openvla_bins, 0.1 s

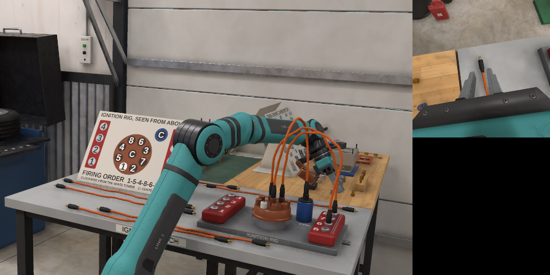R 472 182 1688, 44 88 -17, -38 1 -92, 26. Base. Camera 539, 5 -98 -18

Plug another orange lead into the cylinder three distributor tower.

130 133 127 128 128 128 55 128 128 128
